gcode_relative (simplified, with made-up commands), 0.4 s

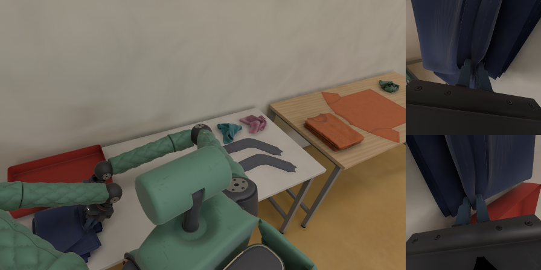R 709 82 859, 15 57 -81, 21 78 59, 12. L 573 120 858, 15 57 -81, -20 -78 -59, 12. Base. Camera -188 267 1990, 51 -56 -65, -69 -72 9

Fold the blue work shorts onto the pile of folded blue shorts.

T1 G91 G1 X-0.1 Y0.5 Z0.8 A0.0 B0.0 C0.1 S28.3
T2 G91 G1 X0.4 Y0.1 Z0.7 A0.1 B0.0 C0.0 S28.1
